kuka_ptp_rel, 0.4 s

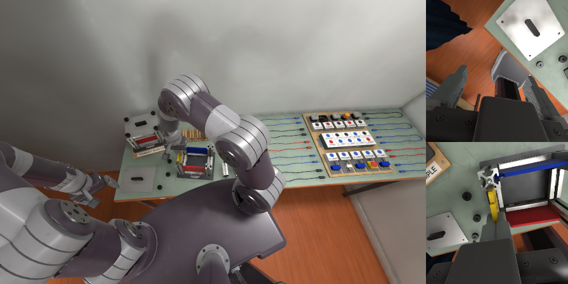R joints -28 32 36 89 1 23 54, 397 -12 156, -1 0 -100, -46 -89 1, 5. L joints 28 14 32 119 0 14 -13, 310 322 216, 1 1 -100, 25 -97 0, 94. Torso joints 831. Base. Camera 3 -25 889, 45 -20 -87, -39 -92 0

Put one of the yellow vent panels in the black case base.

R: PTP_REL {A1 0.06, A2 6.87, A3 1.58, A4 -4.18, A5 0.13, A6 -4.29, A7 -0.20}
R: GRIP(0.2)
L: PTP_REL {A1 0.04, A2 -0.09, A3 0.03, A4 0.11, A5 0.04, A6 -0.08, A7 -0.08}
